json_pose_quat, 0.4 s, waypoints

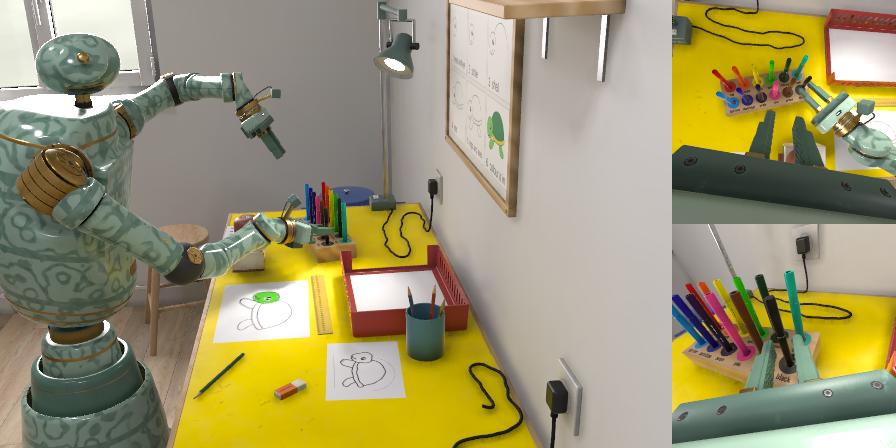R 614 210 88, 73 62 -27, 65 -76 0, 23. L 509 299 284, 52 -10 -85, -20 -98 -1, 23. Base. Camera 578 -1602 769, 4 94 -35, 100 -6 -4
{"right": {"position": [0.614, 0.210, 0.088], "rotation": [0.209, -0.747, -0.274, -0.568], "gripper": 0.023}, "left": {"position": [0.509, 0.299, 0.284], "rotation": [0.023, 0.956, -0.096, 0.277], "gripper": 0.023}, "base": [0.000, 0.000, 0.000]}

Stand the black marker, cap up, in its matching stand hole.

{"right": {"position": [0.556, 0.161, 0.134], "rotation": [0.209, -0.747, -0.274, -0.569]}}
